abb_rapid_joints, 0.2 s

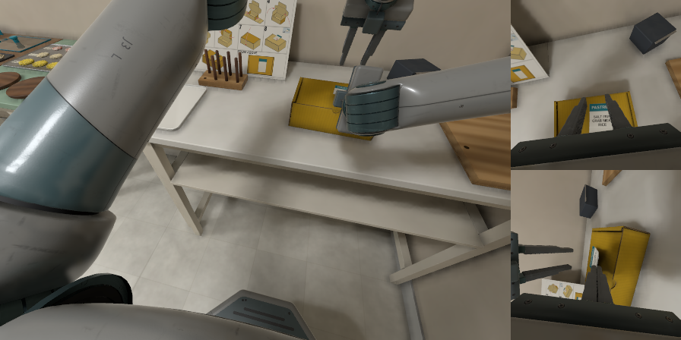R joints 109 29 -108 129 -146 91 20, 676 -112 115, 91 -5 -42, -42 2 -91, 0. L joints 116 -8 -107 51 101 -75 55, 786 -118 165, 44 -3 -90, -6 -100 0, 45. Torso joints 548. Base. Camera 131 16 409, 62 15 -77, 23 -97 0
T_ROB_R: MoveAbsJ [109.1,29.3,-108.4,129.4,-146.1,91.4,19.5], vmax, fine, tool0;
T_ROB_R: g_MoveTo 0.2;
T_ROB_L: MoveAbsJ [115.8,-7.7,-107.4,51.4,101.4,-75.0,54.6], vmax, fine, tool0;
T_ROB_L: g_MoveTo 44.5;
Set_torso [548.4];
Set_base [0.0,0.0,0.0];

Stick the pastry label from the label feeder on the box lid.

T_ROB_R: MoveAbsJ [108.4,29.1,-108.8,129.7,-146.9,91.8,20.0], vmax, fine, tool0;
T_ROB_R: g_MoveTo 0.0;
Set_base [-0.1,0.0,0.0];
